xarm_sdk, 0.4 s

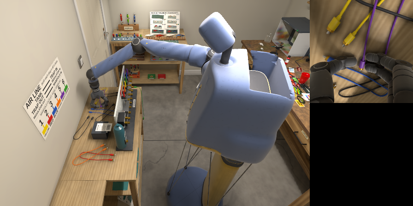R 961 -201 853, -6 6 -100, -76 -65 1, 20, tips 0 -22 159, 15 20 159, -15 20 160. Base. Camera 143 859 2076, 21 -70 -69, -96 -28 0
arm.set_servo_cartesian([961.1, -201.2, 853.1, 179.7, 4.8, -49.8])
arm.set_gripper_position(111)
arm.move_thumb(0.0, -22.4, 158.7)
arm.move_index(15.2, 20.0, 159.4)
arm.move_middle(-15.2, 20.1, 160.0)
base.move(0.0, 0.0, 0.0)

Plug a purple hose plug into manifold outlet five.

arm.set_servo_cartesian([959.2, -203.5, 852.3, 179.8, 4.9, -49.8])
arm.set_gripper_position(115)
arm.move_thumb(0.0, -22.3, 158.7)
arm.move_index(15.2, 21.8, 161.3)
arm.move_middle(-15.2, 20.9, 159.8)
